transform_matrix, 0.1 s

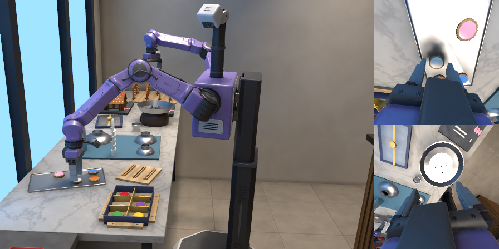R 477 -436 312, 0 0 -100, -66 -75 0, 94. L 556 415 40, 0 0 -100, 17 -99 0, 53. Base. Camera -119 1708 723, 16 -94 -31, -98 -18 3
right matrix: 0.749 -0.662 -0.001 0.477 -0.662 -0.749 0.000 -0.436 -0.001 0.001 -1.000 0.312; gripper: 0.094
left matrix: 0.985 0.171 0.002 0.556 0.171 -0.985 0.001 0.415 0.002 0.000 -1.000 0.040; gripper: 0.053
base: 0.000 0.000 0.000

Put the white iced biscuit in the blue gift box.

right matrix: 0.750 -0.662 -0.001 0.477 -0.662 -0.750 0.000 -0.436 -0.001 0.001 -1.000 0.312
left matrix: 0.985 0.171 0.002 0.556 0.171 -0.985 0.001 0.415 0.002 -0.001 -1.000 0.027
